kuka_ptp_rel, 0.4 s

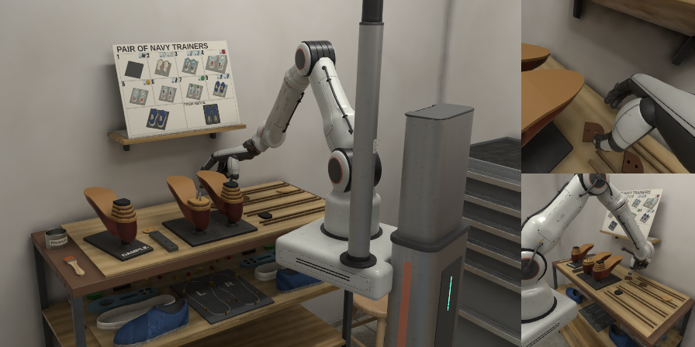R joints 25 35 105 75 42 -112, 705 -104 70, 14 32 -94, 97 13 19, 81, tips 21 16 177, 33 119 178, 9 118 178, -14 57 94, -30 56 85. Torso joints 530. Base. Camera -713 1256 717, 63 -72 -29, -75 -66 0

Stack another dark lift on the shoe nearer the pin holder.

PTP_REL {A1 -1.85, A2 -1.98, A3 0.19, A4 -6.03, A5 -4.96, A6 5.66}
GRIP(50.3)
SET_thumb({thumb_x 0.2, thumb_y 11.1, thumb_z 0.0})
SET_index({index_x 0.0, index_y -13.7, index_z 0.1})
SET_middle({middle_x 0.0, middle_y -14.0, middle_z 0.1})
